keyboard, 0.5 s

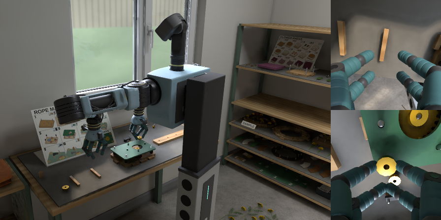R -129 736 1565, 0 100 0, -85 0 -52, 22, tips 19 -18 130, 19 20 131, -19 6 126, -19 -5 126. L -311 696 1260, 0 100 0, 63 0 78, 34, tips 18 25 131, 19 -25 131, -19 -26 131, -19 25 131. Base. Camera 820, 1 34 94, 100 -4 0

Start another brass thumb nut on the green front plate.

R> f4 x15 L> x1
